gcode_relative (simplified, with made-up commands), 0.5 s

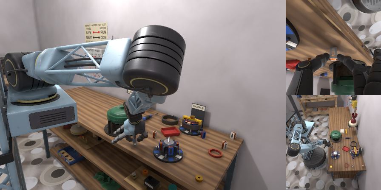R 509 -7 49, 29 38 -88, -80 60 0, 20, tips 0 -23 175, 30 121 160, 0 20 178, -30 117 163. Base. Camera 13 -741 583, 57 77 -29, 81 -59 3

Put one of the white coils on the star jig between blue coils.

G91 G1 X6.8 Y-35.7 Z45.9 A-0.8 B1.2 C-8.1 S5.3
M100 (index) 0.0 -11.9 7.7
M100 (middle) 0.0 -1.6 -1.0
M100 (ring) 0.0 -15.3 10.6
